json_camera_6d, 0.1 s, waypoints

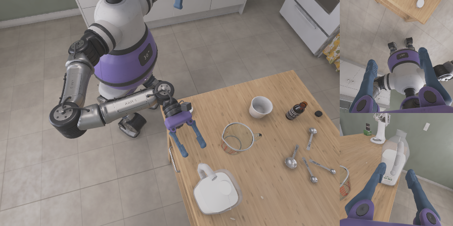R 75 112 642, 45 86 -25, -89 40 -23, 50. L 56 -403 687, 1 47 88, -49 77 -40, 100. Camera 814, -1 -47 -88
{"right": {"position": [0.075, 0.112, 0.642], "rotation": [0.096, -0.324, -0.941, -0.887, 0.402, -0.228], "gripper": 0.050}, "left": {"position": [0.056, -0.403, 0.687], "rotation": [0.869, 0.435, -0.236, -0.495, 0.771, -0.402], "gripper": 0.100}}

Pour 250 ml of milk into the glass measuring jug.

{"right": {"position": [0.075, 0.114, 0.641], "rotation": [0.072, -0.328, -0.942, -0.891, 0.403, -0.209], "gripper": 0.050}, "left": {"position": [0.056, -0.403, 0.687], "rotation": [0.869, 0.435, -0.236, -0.495, 0.770, -0.402], "gripper": 0.100}}
